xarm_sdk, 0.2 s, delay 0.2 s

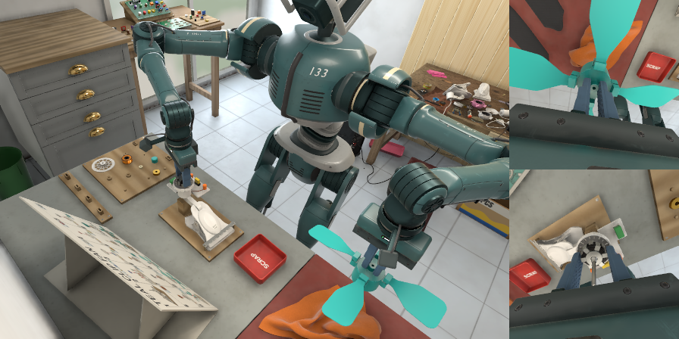R 425 -125 954, -1 0 -100, -25 -97 0, 39. L 387 415 1076, -1 -1 -100, 2 -100 1, 13. Base. Camera 821 459 1615, -58 -47 -67, -68 73 7
right.set_servo_cartesian([424.5, -125.5, 954.0, -179.8, 0.4, -14.7])
right.set_gripper_position(305)
left.set_servo_cartesian([386.6, 414.5, 1076.1, 179.6, 0.3, 0.9])
left.set_gripper_position(99)
base.move(0.0, 0.0, 0.0)

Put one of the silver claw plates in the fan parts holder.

right.set_servo_cartesian([424.9, -125.7, 1005.6, -179.7, 0.3, -14.7])
right.set_gripper_position(228)
left.set_servo_cartesian([386.6, 414.5, 1076.5, 179.6, 0.3, 0.9])
left.set_gripper_position(0)
